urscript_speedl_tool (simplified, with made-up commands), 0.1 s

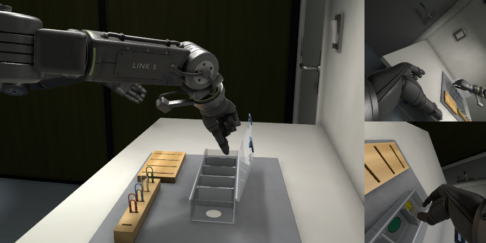R 85 240 717, 36 92 -13, 16 8 98, 6, tips 12 26 104, 13 55 105, 5 36 60, -8 34 53, -18 34 47. L -163 174 1093, 27 8 -96, -87 -41 -28, 81, tips 13 10 103, 18 -89 104, 3 -89 105, -11 -90 102, -24 -88 86. Base. Camera 302, 0 25 97, 100 1 0

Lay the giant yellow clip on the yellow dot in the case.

right: speedl(in_tool([0.087, -0.191, -0.066, -0.09, -0.48, -0.01]), a=5)
right: rq_move(233)
right: set_thumb([0.000, 0.000, 0.000])
right: set_index([0.004, -0.013, 0.005])
right: set_middle([0.000, -0.003, 0.010])
right: set_ring([0.000, 0.000, 0.000])
right: set_little([0.000, 0.000, 0.000])
left: speedl(in_tool([0.000, 0.000, 0.000, 0.00, 0.00, 0.00]), a=5)
left: rq_move(0)
left: set_thumb([0.000, 0.000, 0.000])
left: set_index([0.000, 0.000, 0.000])
left: set_middle([0.000, 0.000, 0.000])
left: set_ring([0.000, 0.000, 0.000])
left: set_little([0.000, 0.000, 0.000])
set_base([0.000, 0.000, 0.00])
